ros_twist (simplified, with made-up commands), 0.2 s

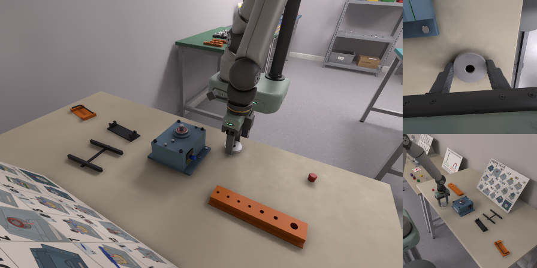R 416 143 15, 0 0 -100, -100 0 0, 55. Base. Camera 918 285 421, -72 -37 -59, -47 88 4

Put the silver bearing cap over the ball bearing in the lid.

twist: {linear: {x: 0.000, y: 0.000, z: 0.025}, angular: {x: 0.00, y: 0.00, z: 0.00}}
gripper: {position: 0.045}
cmd_vel: {linear: {x: 0.000, y: 0.000}, angular: {z: 0.00}}
